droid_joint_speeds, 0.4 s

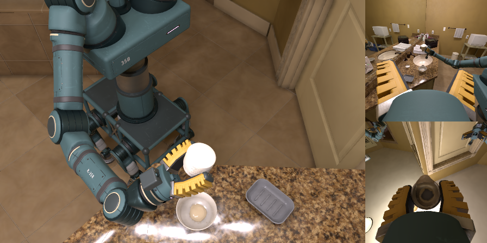R joints 60 116 122 76 151 -61 97, 654 -304 312, 39 74 55, -88 47 0, 49. L joints 21 19 3 100 65 83 51, 541 194 469, 18 -98 -7, -98 -18 -11, 87. Torso joints 215. Camera 834 -550 890, -39 42 -82, 72 70 2

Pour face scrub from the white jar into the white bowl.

[0.09, -0.33, -0.31, 0.13, 0.44, 0.26, -0.10, 0.55, 0.00, 0.01, 0.00, 0.00, 0.00, -0.01, 0.00, 0.00, 0.003]
